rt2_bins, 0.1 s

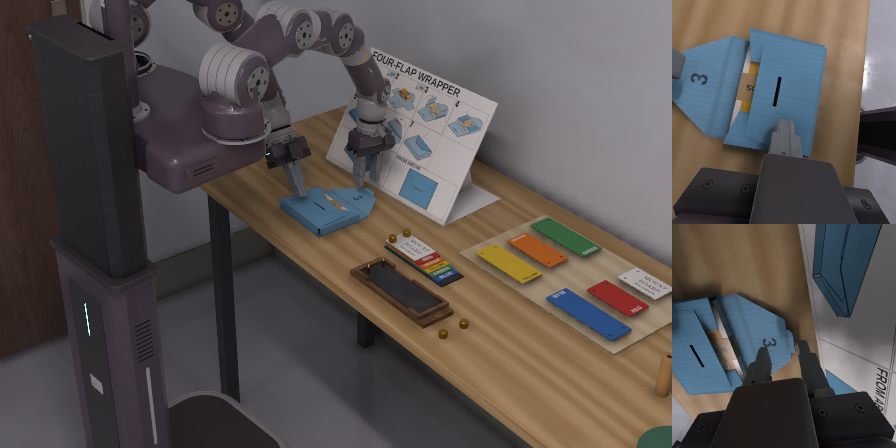R 524 -74 53, -7 0 -100, 99 -11 -7, 36. L 377 -2 40, -6 -53 -85, -99 10 0, 0. Base. Camera -1046 -1660 1312, 58 62 -53, 73 -68 0

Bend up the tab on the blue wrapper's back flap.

0 128 128 127 128 128 128 157 128 128 128 128 128 128 255 128 128 128
